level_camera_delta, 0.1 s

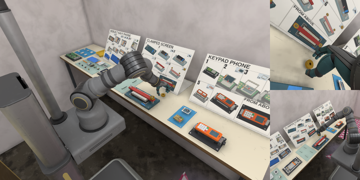R 126 651 839, 6 100 3, 92 -7 40, 47, tips 13 10 104, 20 69 105, 5 69 105. Base. Camera 680, -5 59 81, 100 9 0

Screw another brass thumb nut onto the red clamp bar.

R500514500500500500500t500499500i500501500m499501500 B500500500
